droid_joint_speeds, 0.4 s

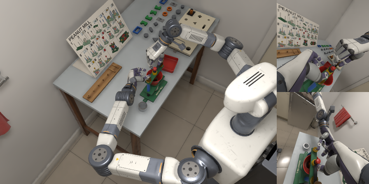R joints 67 41 -51 93 92 -81 -31, 563 -143 234, 0 0 -100, 24 97 0, 18, tips 15 23 124, 15 69 125, 6 44 74, -10 40 66, -22 39 59. L joints 72 32 -90 93 93 -9 58, 577 -89 204, -22 -91 -36, -97 24 0, 16, tips 15 -25 125, 15 -68 125, 6 -43 74, -10 -40 66, -22 -39 60. Torso joints 741. Base. Camera 48 480 1268, 38 -36 -85, -72 -70 -2

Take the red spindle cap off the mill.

[-0.01, 0.00, 0.00, 0.00, -0.01, 0.01, -0.01, 0.81, 0.000, 0.000, 0.000, 0.000, 0.000, 0.000, 0.000, 0.000, 0.000, 0.000, 0.000, 0.000, 0.000, 0.000, 0.000, 0.00, 0.00, 0.00, 0.00, 0.00, 0.00, 0.00, 0.83, 0.000, 0.000, 0.000, 0.000, 0.000, 0.000, 0.000, 0.000, 0.000, 0.000, 0.000, 0.000, 0.000, 0.000, 0.000, 0.000, 0.000, 0.000, 0.000]
